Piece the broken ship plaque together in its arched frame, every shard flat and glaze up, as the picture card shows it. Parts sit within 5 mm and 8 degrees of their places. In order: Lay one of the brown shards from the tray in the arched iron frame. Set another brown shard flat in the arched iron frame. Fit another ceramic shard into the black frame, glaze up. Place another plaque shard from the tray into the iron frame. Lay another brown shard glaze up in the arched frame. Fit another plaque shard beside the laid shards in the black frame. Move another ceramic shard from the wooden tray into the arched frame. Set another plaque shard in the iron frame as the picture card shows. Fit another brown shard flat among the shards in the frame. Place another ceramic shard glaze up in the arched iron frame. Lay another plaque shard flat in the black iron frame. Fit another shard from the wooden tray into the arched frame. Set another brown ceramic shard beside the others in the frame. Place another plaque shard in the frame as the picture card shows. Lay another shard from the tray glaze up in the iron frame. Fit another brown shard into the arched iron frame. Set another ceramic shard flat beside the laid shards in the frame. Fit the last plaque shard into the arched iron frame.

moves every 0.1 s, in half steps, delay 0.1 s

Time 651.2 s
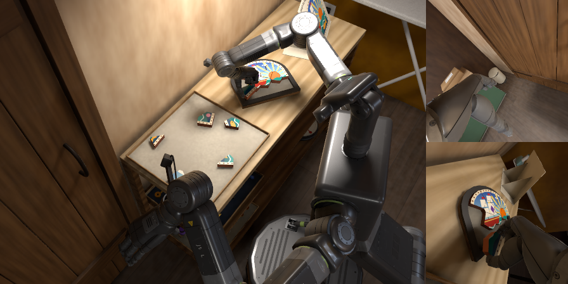C555 R535796518523595478568500573037t516512625i515583626m506545563r490542556l478542551e580728523 L462724333500600500593499536096t515512623i521394624m504394625r487393622l472396602e517719285

R569512530501554498500
R540506515501530498500
R516502506500512500500
hold
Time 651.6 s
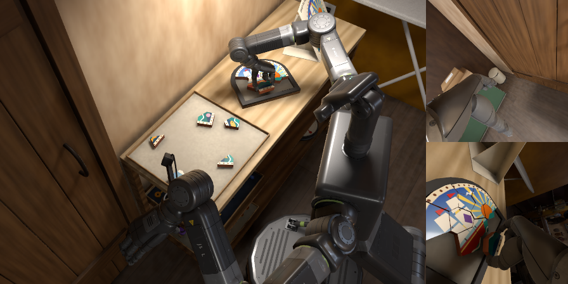C555 R550799525513595471592500539037t516512625i515583626m506545563r490542556l478542551e595733527 L462724334500600500593500536096t515512623i521394624m504394625r487393622l472396602e517719285

hold
hold
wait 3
R503496497
hold
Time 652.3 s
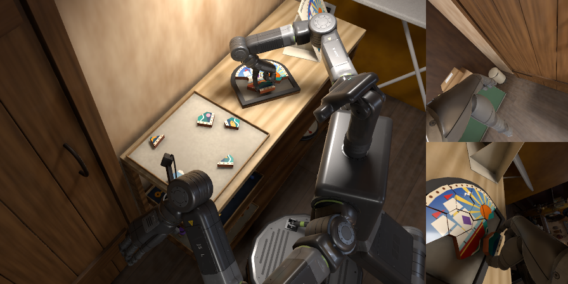C555 R550799525512595470592500538037t516512625i515583626m506545563r490542556l478542551e595733527 L462724334500600500593500536096t515512623i521394624m504394625r487393622l472396602e517719285

R501498498
hold
hold
R500504497498502499500t500511499i501490499r500501500
R500512497t499508499i500492499
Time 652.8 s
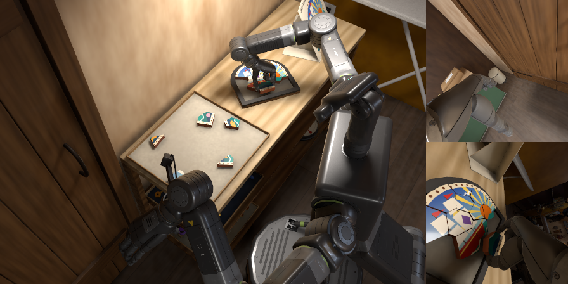C555 R550800525512595470592500538037t516512625i515583626m506545563r490542556l478542551e595733527 L462724334500600500593500536096t515512623i521394624m504394625r487393622l472396602e517719285

R500514500t500507500i500494500m500500501
R500508503t500506500i500495500m500499502r500500501l500500501
R500504503t500505500m500499503r500500502l501499502
R500502503t500504500i500495500m500499503r500499503
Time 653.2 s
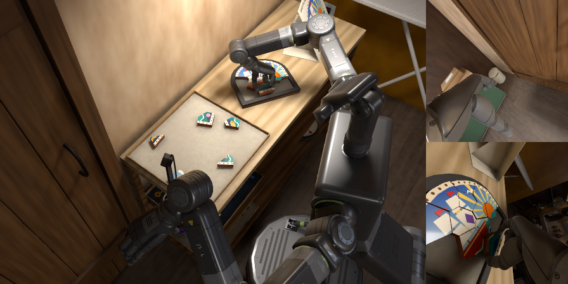C555 R550802525512594469593500537037t515512625i515583625m506545564r490542557l478542552e594734527 L462724334500600500593500536096t515512623i521394624m504394625r487393622l472396602e517719285

R502506501i500496500m500500503l501499502
R502508501r500499502l500500502
R501508498t500504500m500500502r500500502l500500502
R501506498
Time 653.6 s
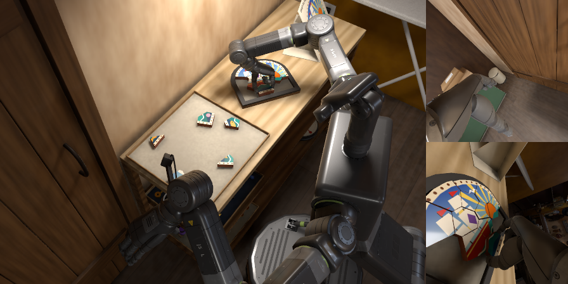C555 R550804526512594469593500537037t515512625i515583626m506544567r490541560l478540554e594734527 L462724334500600500593500536096t515512623i521394624m504394625r487393622l472396602e517719285

R503504497m500499502
Rt500503499i500497500r500499501
Rm500500501l501499501
R503498500
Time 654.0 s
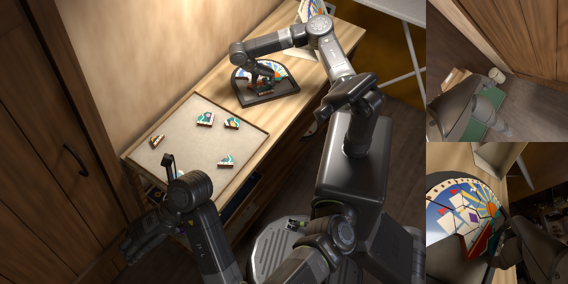C555 R550805526512594469593500537037t515512624i515584626m506543569r490541561l478540555e593735527 L462724334500600500593500536096t515512623i521394624m504394625r487393622l472396602e517719285

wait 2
Rt500503500i500498500
R501496498t500501500i500499500
R501492498t500499500i500501500
R501486498t500499500i500501500
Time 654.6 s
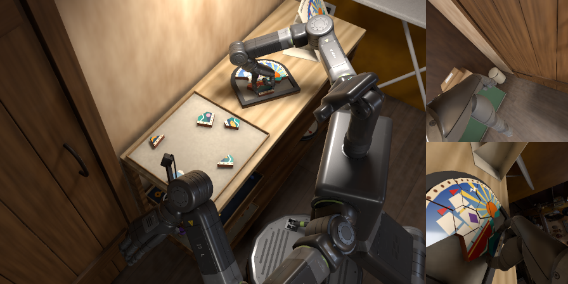C555 R550805526512594469593500537038t515511624i515584626m506544569r490541562l479539556e594735527 L462724334500600500593500536096t515512623i521394624m504394625r487393622l472396602e517719285

R500474497t500498500i500502500e498486499
R497464495500498500500t500497500i500503500
R486462480503488503500t500496500i500502500m500500502r500500502l500500501
R470468461507478504500m500500503l500500502
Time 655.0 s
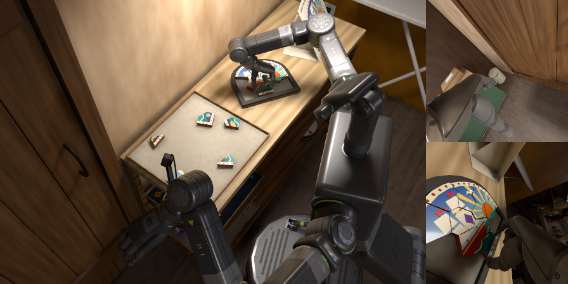C555 R549800525513594470592500539041t515509624i515587626m506544570r490541562l479539556e594732527 L462724334500600500593500536096t515512623i521394624m504394625r487393622l472396602e517719285

R450478439513464506500m500500504r500500502
R434490420518452510500r500500502l500500502e433474480
R424500407517446514500r500500502e418464470
R424506404515444516500e410460460
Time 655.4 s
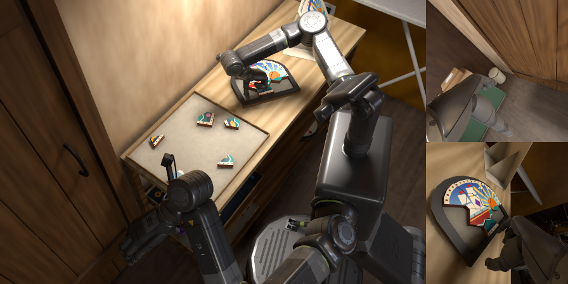C555 R538797511514598484577500564044t515506624i515587626m506544574r490540565l478539558e585728524 L462724334500600500593500536096t515512623i521394624m504394625r487393622l472396602e517719285

R427514407514444517500r500500501l501500501e415472454
R429518411513446519500e418490454
R441520424508454515500e433496459
R454518443505464512500e452502470
